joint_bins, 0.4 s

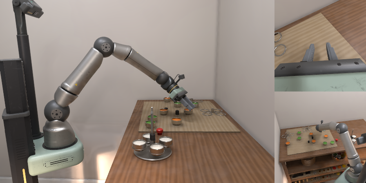R joints 9 34 3 91 -67 43 -80, 680 -213 92, 38 -65 -65, -86 -50 0, 33. Torso joints 388. Base. Camera -73 -1094 406, 44 88 -19, 89 -45 -3

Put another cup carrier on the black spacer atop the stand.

119 159 133 82 114 112 107 77 128 128 128 128
